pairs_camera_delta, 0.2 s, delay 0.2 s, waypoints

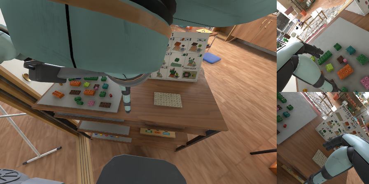R -17 1 249, 1 69 73, 12 -72 68, 81, tips 13 -10 103, 18 89 104, 3 90 105. L -321 -82 441, 11 68 73, -11 73 -67, 81, tips 13 10 103, 20 -89 104, 6 -89 105. Base. Head 7 43. Camera 494, -2 -63 -78

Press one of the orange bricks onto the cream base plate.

R: position x=+0 y=+0 z=+0 rotation rx=+0.6 ry=-0.1 rz=+0.0 | L: position x=+25 y=+9 z=+53 rotation rx=+1.7 ry=+0.0 rz=+0.1 thumb thumb_x=+0 thumb_y=+0 thumb_z=+0 index index_x=+0 index_y=+0 index_z=+0 middle middle_x=+0 middle_y=+0 middle_z=+0 | base forward=+0 left=+0 turn_left=+0.0 | head pan=+0.8 tilt=-0.1
